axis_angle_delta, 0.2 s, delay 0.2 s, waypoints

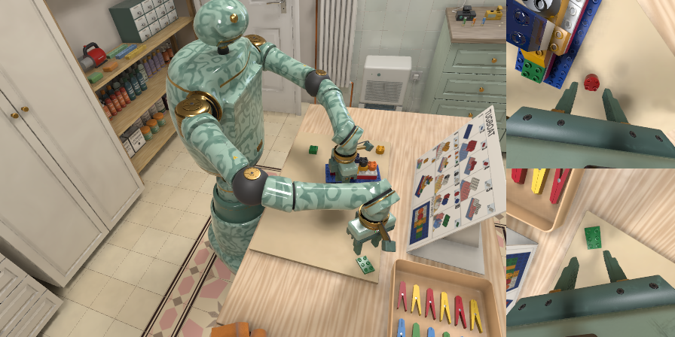R 596 -351 73, 0 1 -100, -74 -67 -1, 46. L 493 -123 62, -1 0 -100, 48 -88 0, 46. Base. Camera 559 -859 834, -34 65 -68, 93 36 -13

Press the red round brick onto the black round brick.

right position: 0.6 -2.1 -1.1; rotation: -0.11 0.02 -0.99 4.5
left position: 0.2 0.0 -0.2; rotation: -0.42 -0.90 0.04 0.6
base: 0.0 0.0 0.0
